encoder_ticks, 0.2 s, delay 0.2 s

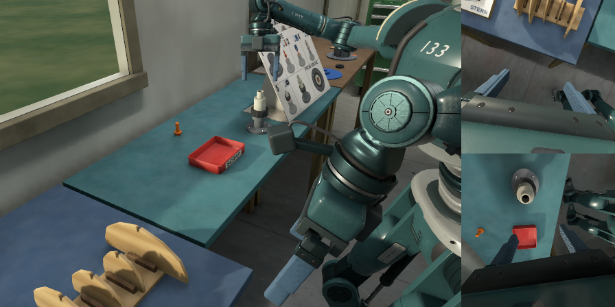R joints 54 70 -36 99 -83 106 126, 417 -376 201, -3 27 -96, -99 15 7, 84. L joints 28 118 -24 141 -87 57 28, 334 353 221, 41 2 -91, -24 -96 -13, 110. Torso joints 427. Base. Camera 363 655 538, 12 -85 -51, -99 -14 -1
2662,2847,1641,3173,1101,3256,3477,84,2361,3391,1773,3656,1057,2693,2366,110,427,0,0,2048

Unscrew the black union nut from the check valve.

2669,2867,1599,3194,967,3272,3809,84,2361,3391,1773,3656,1057,2693,2366,110,427,0,0,2048
